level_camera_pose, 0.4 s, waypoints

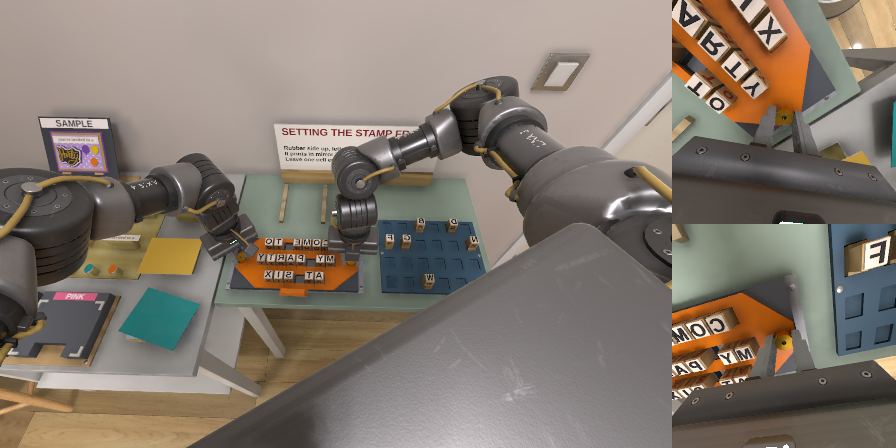R 38 682 359, 0 100 0, 100 0 -7, 23. L -240 681 368, 0 100 1, -80 0 -59, 23. Base. Head -28 55. Camera 717, 0 82 57, 100 0 0
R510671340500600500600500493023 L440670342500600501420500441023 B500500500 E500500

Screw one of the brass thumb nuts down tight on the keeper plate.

R510671340500600500549500413000 L440670342500600501406500535000
